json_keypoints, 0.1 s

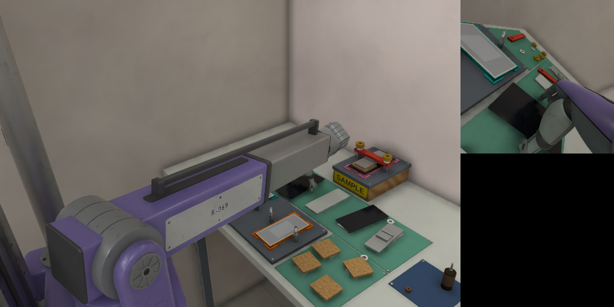R 625 458 14, 0 0 -100, -35 94 0, 53, tips 15 -2 122, 15 95 121, 7 36 87, -8 32 78, -18 32 70. Base. Camera 96 -514 766, 26 83 -50, 94 -34 -7
{"arm": {"points": [625.2, 457.7, 134.2, 637.5, 423.5, 14.2, 612.1, 491.6, 14.2], "thumb": [15.2, -1.8, 122.0], "index": [15.0, 95.3, 120.9], "middle": [6.5, 36.5, 86.8], "ring": [-8.5, 31.6, 78.3], "little": [-18.2, 32.0, 70.5]}, "base": [0.0, 0.0, 0.000]}

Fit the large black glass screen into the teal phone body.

{"arm": {"points": [625.1, 457.6, 134.1, 636.1, 426.9, 14.0, 613.3, 488.2, 14.1], "thumb": [15.2, 2.5, 122.0], "index": [15.0, 90.4, 121.9], "middle": [6.6, 36.6, 86.9], "ring": [-8.5, 31.6, 77.9], "little": [-17.9, 32.2, 71.0]}}
